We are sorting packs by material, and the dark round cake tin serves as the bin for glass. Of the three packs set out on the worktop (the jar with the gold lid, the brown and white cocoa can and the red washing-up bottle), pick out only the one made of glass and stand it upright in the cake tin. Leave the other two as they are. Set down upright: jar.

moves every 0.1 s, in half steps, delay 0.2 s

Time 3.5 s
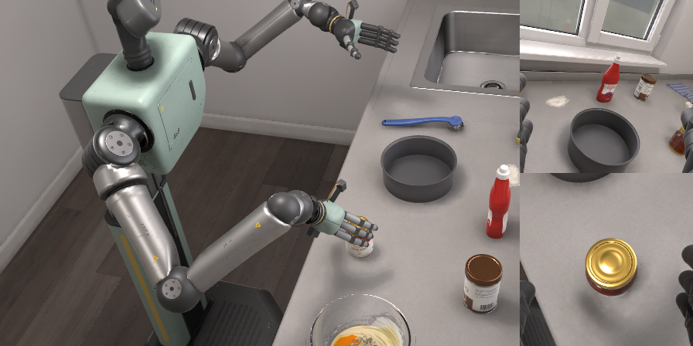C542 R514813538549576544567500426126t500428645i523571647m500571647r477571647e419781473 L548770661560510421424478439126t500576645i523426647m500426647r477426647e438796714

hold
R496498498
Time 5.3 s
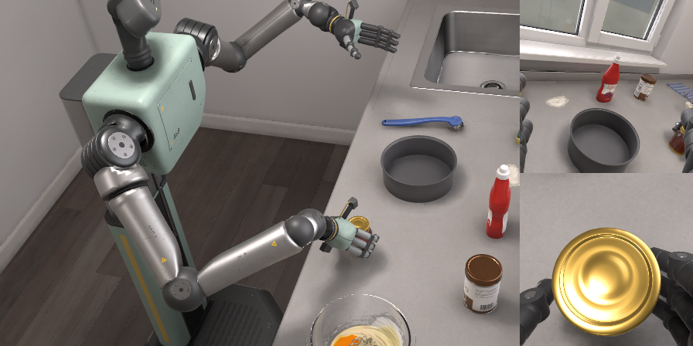C542 R521834543549575544566500425072t500451645i523537647m500540647r477538647e419790480 L548770661560510421424478439126t500576645i523426647m500426647r477426647e438796714

Rt500505500i500500499m500502500
Rt500508499i500494498m500493499r500491499
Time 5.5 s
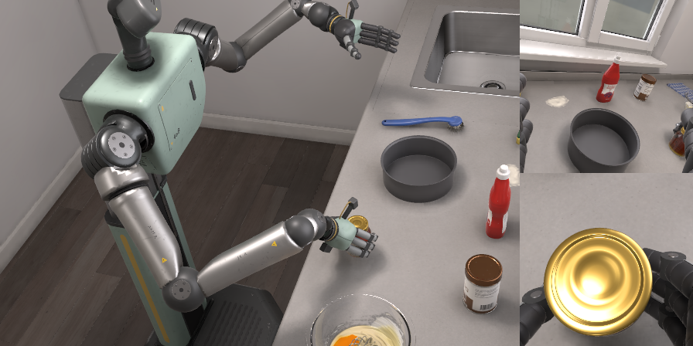C542 R521834543549575544566500425070t500455645i523532647m500543647r477537647e419790480 L548770661560510421424478439126t500576645i523426647m500426647r477426647e438796714

Rt500519497i500488497m500486499r500484498
Rt500528494i500482496m500482498r500480497
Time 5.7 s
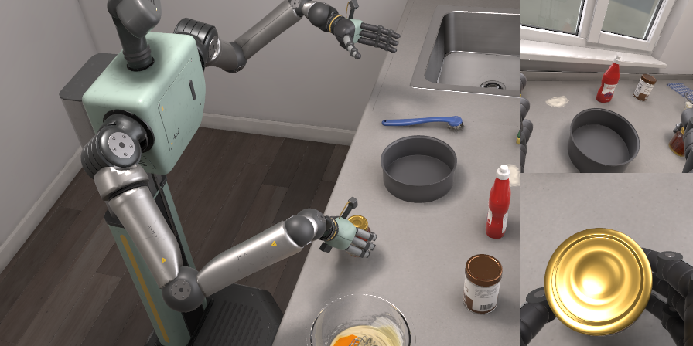C542 R521834543549575544566500425069t500457645i523533647m500544647r477541647e419790480 L548770661560510421424478439126t500576645i523426647m500426647r477426647e438796714

Ri500482495m500487498
Rt500531493i500480495m500485498r500482497
